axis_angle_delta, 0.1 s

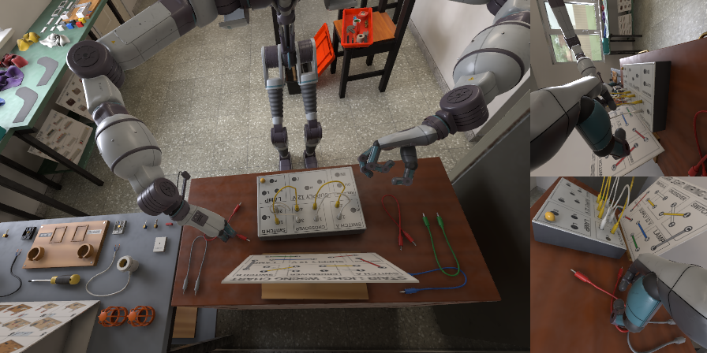R 778 -296 15, 0 0 -100, 50 86 0, 10, tips 24 37 133, 26 80 135, 9 55 92. L 720 203 165, 75 -37 -54, 42 91 -4, 28, tips 24 -24 134, 24 -92 135, 9 -54 93. Base. Camera 1030 -27 799, -49 -12 -86, 3 99 -16

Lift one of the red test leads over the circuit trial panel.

right position: 0.5 -0.2 -0.3; rotation: -0.42 -0.75 -0.51 0.1; gripper: 1.1; thumb: 0.0 0.0 0.0; index: 0.0 0.0 0.0; middle: 0.0 0.0 -0.1
left position: 0.0 0.0 0.0; gripper: 2.9; thumb: 0.0 0.1 0.1; index: 0.0 0.0 0.0; middle: 0.0 0.0 0.0
base: 0.0 0.0 0.0
